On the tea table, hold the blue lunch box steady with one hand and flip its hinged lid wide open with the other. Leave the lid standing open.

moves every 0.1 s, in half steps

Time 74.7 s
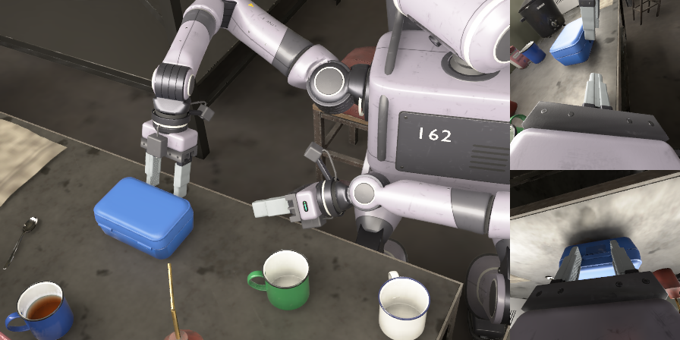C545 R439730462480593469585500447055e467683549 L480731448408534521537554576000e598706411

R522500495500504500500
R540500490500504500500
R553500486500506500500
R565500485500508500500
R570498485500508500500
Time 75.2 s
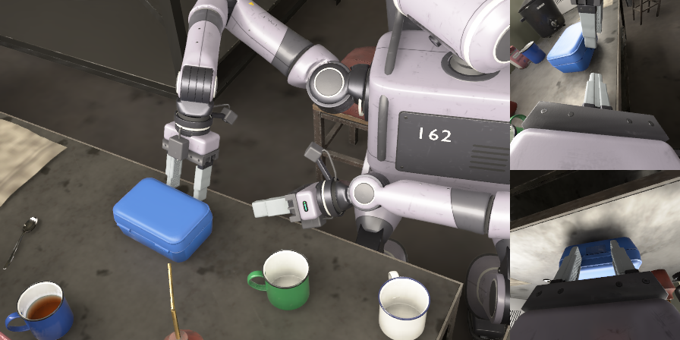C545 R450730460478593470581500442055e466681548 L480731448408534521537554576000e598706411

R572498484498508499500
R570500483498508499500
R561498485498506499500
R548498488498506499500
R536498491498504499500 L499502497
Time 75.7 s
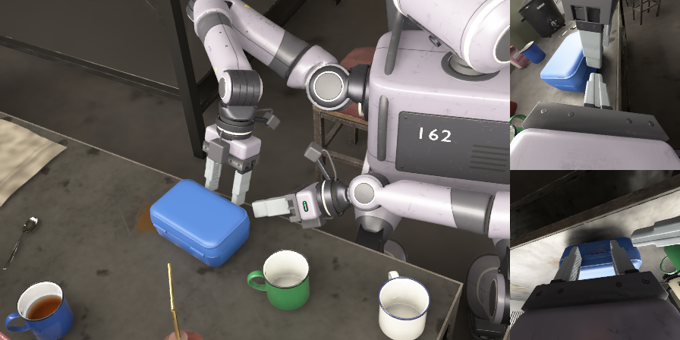C545 R468730456476593472577500436055e463679541 L480731448408534521537554576000e598706411

R526500492498502499500 L497504496
R513500495 L494502495
L493500492
L492502489
R500500500500500500500 L493504488
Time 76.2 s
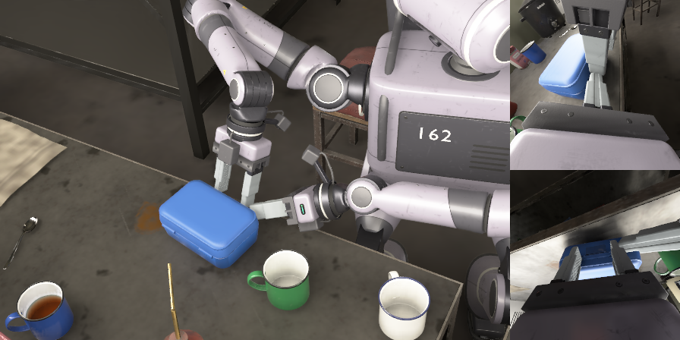C545 R471730455475593472575500434055e461678539 L479731447408534521537554576000e597704411

hold
L495504491
hold
hold
R507498503502496496500 L497506492
R508496506505496494500 L497510492
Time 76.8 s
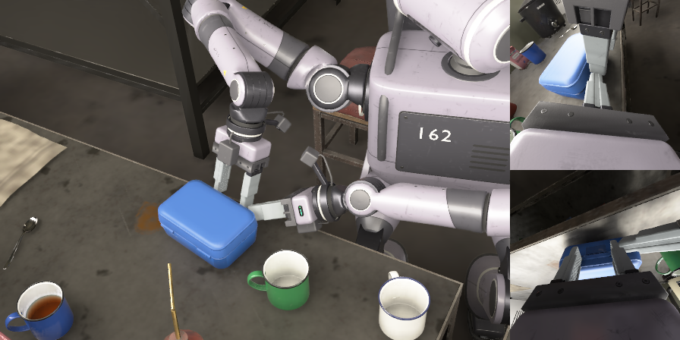C545 R470730455475593473575501434055e461678538 L478731447408534522538554575000e596704412

R510494507507496490500 L498512490
R511490505510496489500 L497512488
R509486504510496489500 L495512487
R507482503510494489500 L495512487
R504484500513494486500
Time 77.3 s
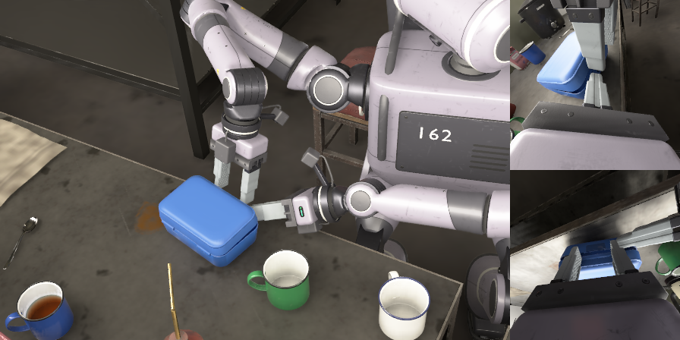C545 R471727456481596480574500433055e460677535 L478732447408533522538554575000e597705411

R501484498518496482500 L496510489
R499478497523496480500 L497508492
R498472495526496477500 L499506493
R496472494524496478500
R498474495519498483500 L498502495
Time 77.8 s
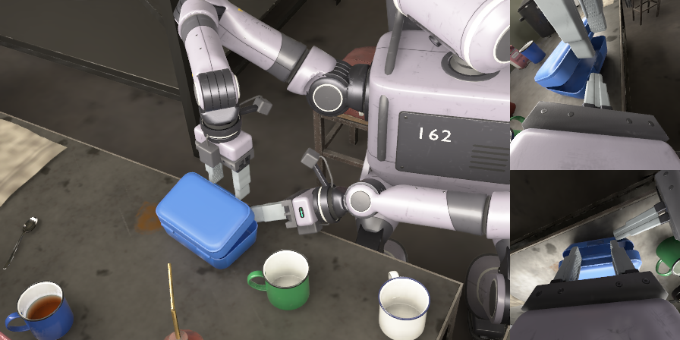C545 R470721454499600499575500434055e459671525 L478732447408534521538554575000e597705411

R499484497512498488500
hold
L499502497
hold
R502498501503498499508
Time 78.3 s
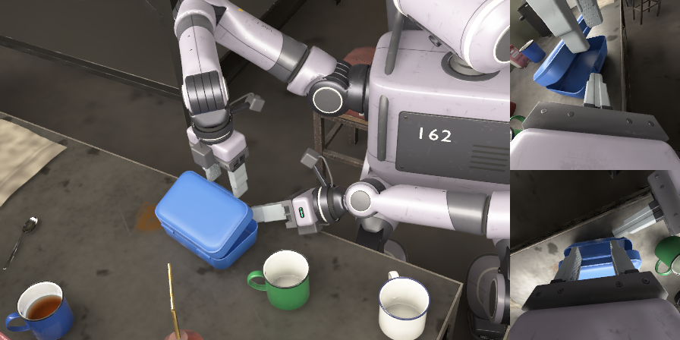C545 R470719454504600504575500434055e460669522 L478732447408534521537554576000e597705411

R499494497 L504496502
R495488496504498497500 L508490506
R493484492504500497500 L505474504500498500500
R493482492504500497500 L497464496500496500500
R495484493 L492470476500494500500
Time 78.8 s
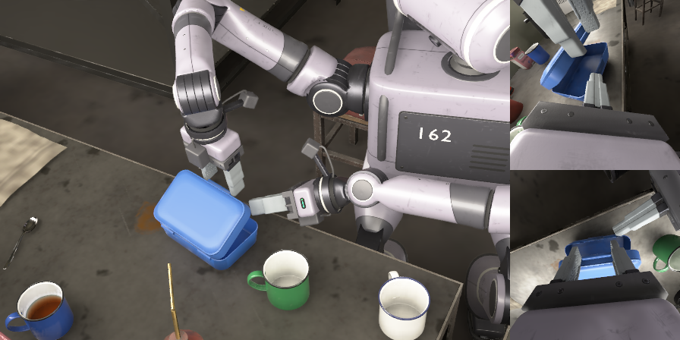C545 R468715452507599508576500435056e461667519 L479726446408534519536554576000e597703411

R495486493 L489488459500492500500e501476503
R494488495 L490504466
R494490495500500500500 L494512486
R493488492 L497516496
R490482489502500501500 L500516500
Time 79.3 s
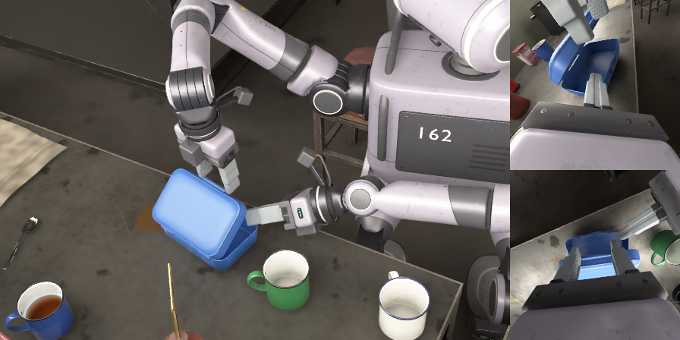C545 R467712450507599508576500435056e461665517 L477727441407534516533554577000e597701412

R485474481503500499500
R475468473504500497500
R465468461504500497500
R460470454504500500500
R455478450503500499500
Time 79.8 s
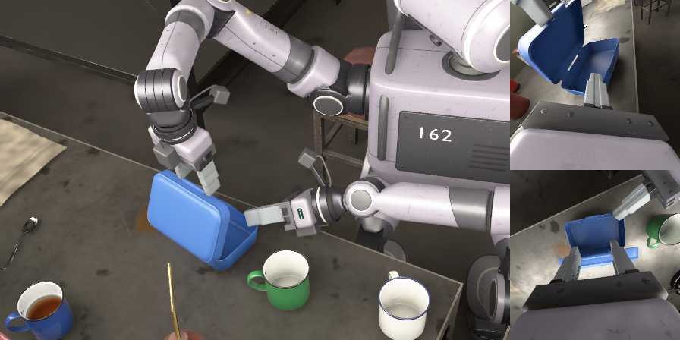C545 R459703441510599512576500435056e464660506 L477727441407533516533554577000e597702411

R454488449503500499500
R458498453503500499500
R465504461503500499500
R474508472
R483510481502500501500
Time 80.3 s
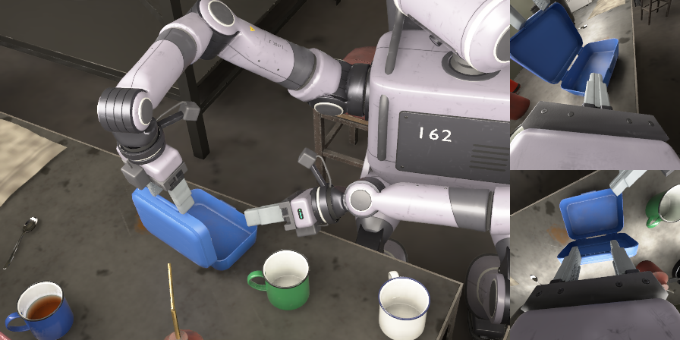C545 R450701430512598514576499435056e466660490 L477727441407533516533554577000e597702411

R492510489
hold
R498508499
hold
R500508500502500501505 L500510500
L500496500
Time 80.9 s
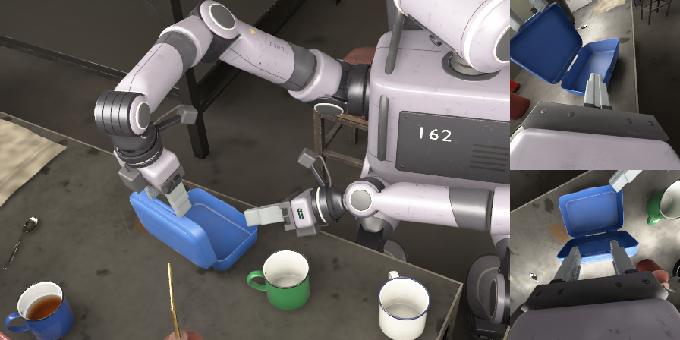C545 R449701429512598514576500435055e467660488 L477727441407533516533554577000e597702411

R497508501 L500482500
R489506504501498498500 L504472500
R481502507500496500500 L513474500500500500540
R467502509502494501500 L528480502500500500540
R457500510502492501500 L539480503500500500540
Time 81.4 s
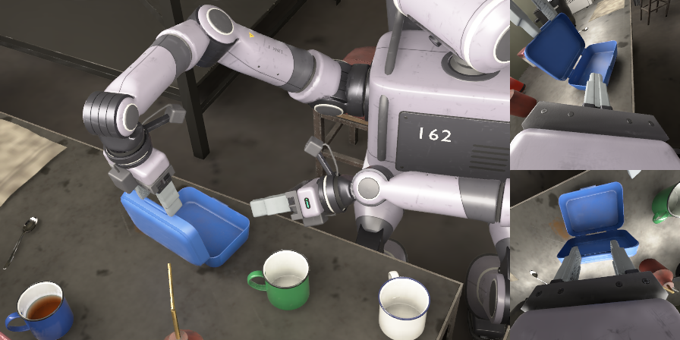C545 R444702430512598515578500438055e466662487 L481721441407534516533554577000e600697410

R450498512501488503500 L545480504500500500540
R448498511499488502500 L546482506500500500540
R454500509500490500500 L544484506500500500540e535496482
R461502508502492501500 L539486506500500500540e531490486
R472502507501494503500 L533488505500500500525
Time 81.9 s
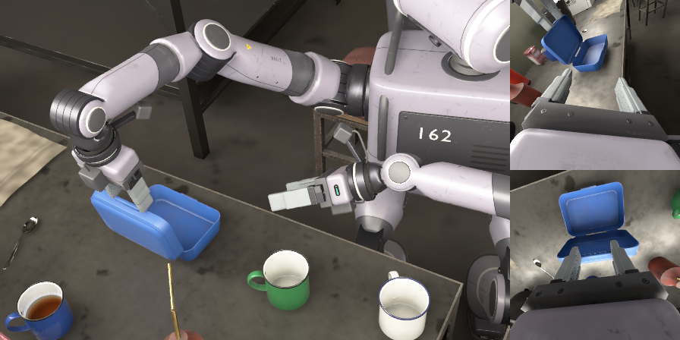C545 R431702433511598516584500445055e464665482 L493716442407534516533554577093e610696405

R480504506499496502500 L525490503
R488504503 L513494502
R495502502502498501500
hold
R500502500
R500504500502500501539
hold
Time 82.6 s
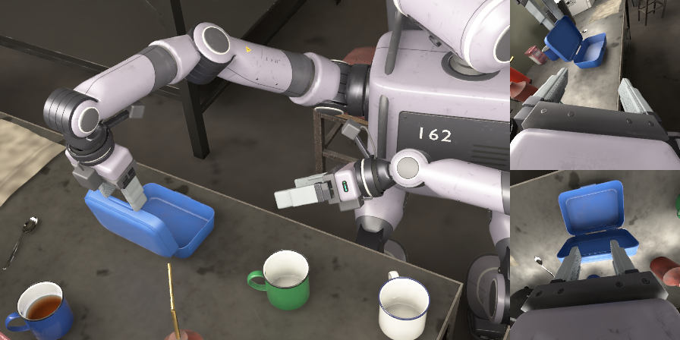C545 R429702433511598516585499447055e464667481 L496715442407534516533554577094e612696404

hold
hold
hold
hold
hold
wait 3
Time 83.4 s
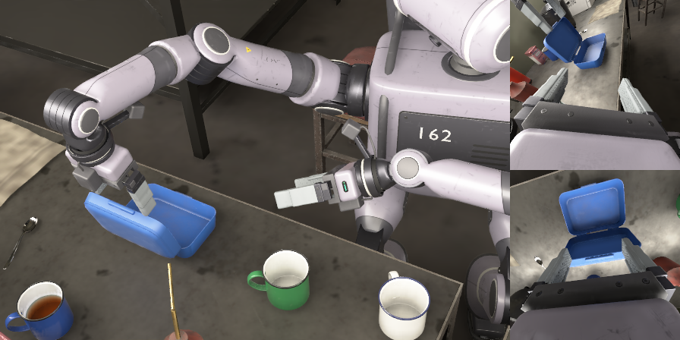C545 R429702433510598516585500447094e464667481 L496715442407534516533554577094e612696404

R500500500
R499490497
R499478497
R504464502e524480483
R507456512e535466488
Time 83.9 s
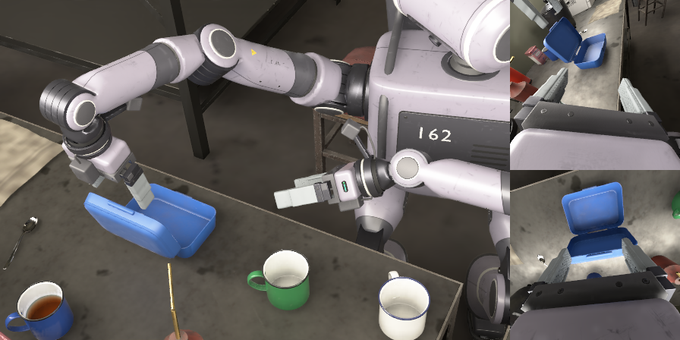C545 R430696434510598516585500447094e467665478 L496715442407534516533554577094e612696404

R516458526499500502500e522462524
R524470538e506468556
R524476543
R524480538
R519484529
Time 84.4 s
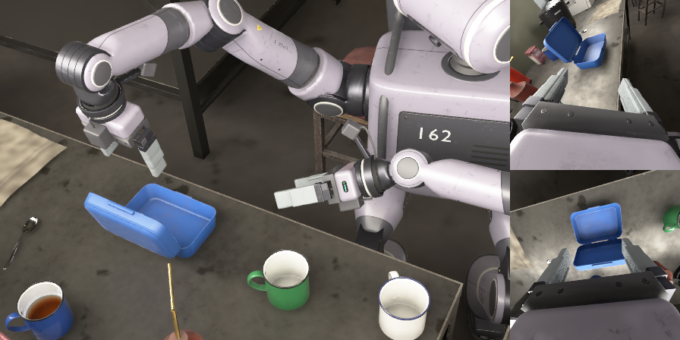C545 R436689443510598516585500447094e470657489 L496715442407534516533554577094e612696404

R514488522
R507494512
hold
hold
hold
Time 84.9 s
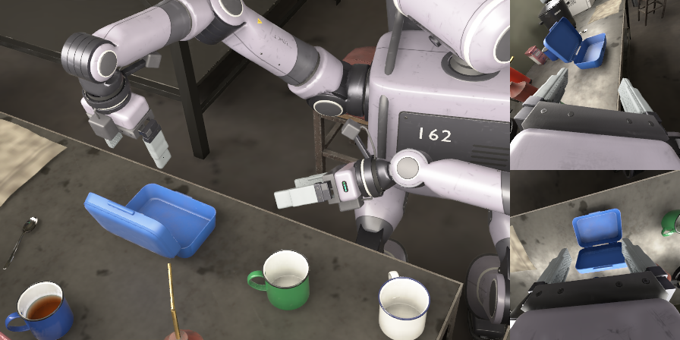C545 R437688446510598516585500447094e470655493 L496715442407534516533554577094e612696404

hold
hold
hold
hold
hold
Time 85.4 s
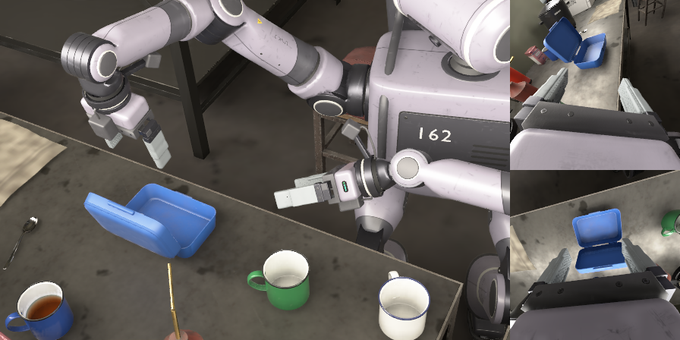C545 R437688446510598516585500447094e470655493 L496715442407534516533554577094e612696404

done
